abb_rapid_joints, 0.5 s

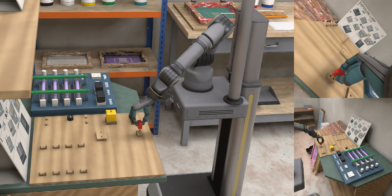R joints -102 40 -58 105 5 29 54, 393 342 66, 0 0 -100, 100 0 0, 12, tips 12 26 104, 17 50 106, 3 52 105. Torso joints 524. Base. Camera 682 1840 969, -18 -87 -46, -98 18 5
MoveAbsJ [-102.3,39.7,-58.4,105.3,4.6,29.1,54.2], vmax, fine, tool0;
g_MoveTo 11.8;
Set_thumb [12.4,26.5,104.4];
Set_index [17.3,50.2,105.5];
Set_middle [3.1,51.6,104.8];
Set_torso [523.9];
Set_base [0.0,0.0,0.0];

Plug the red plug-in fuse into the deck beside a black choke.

MoveAbsJ [-91.8,24.4,-62.5,108.5,-0.5,28.9,38.1], vmax, fine, tool0;
g_MoveTo 0.0;
Set_thumb [13.6,38.9,100.7];
Set_index [17.0,41.9,102.6];
Set_middle [3.2,49.6,103.9];
Set_base [-0.1,0.1,0.0];
